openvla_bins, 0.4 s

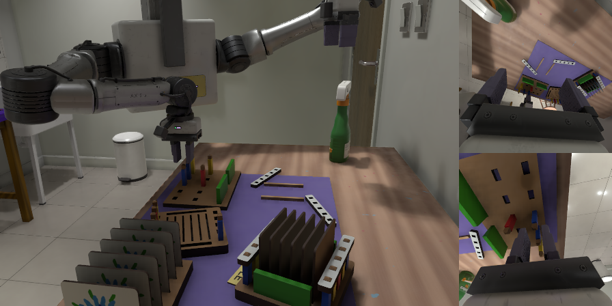R -122 10 962, 3 95 32, -98 -3 18, 24. L 280 -286 924, 3 95 32, 11 32 -94, 94. Base. Camera 413, -3 -95 -32

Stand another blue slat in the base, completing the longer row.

128 138 132 128 128 128 64 128 128 128 128 128 128 255 128 128 128
